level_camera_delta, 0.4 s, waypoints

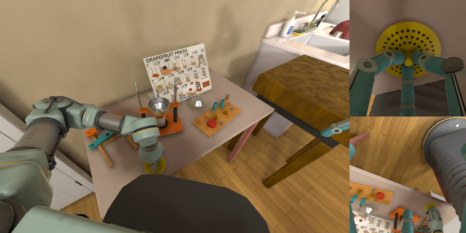R 423 260 149, 0 100 0, -88 0 -48, 142, tips 0 -82 147, 71 41 147, -71 41 147. L -90 577 262, 0 100 1, 73 -1 68, 9, tips 0 15 147, 11 -6 147, -9 -5 147. Base. Camera 599, 0 73 68, 100 0 0

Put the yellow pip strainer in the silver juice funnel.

R500500500 L497465505500500500491t500487493i484509490m516509489 B500500500
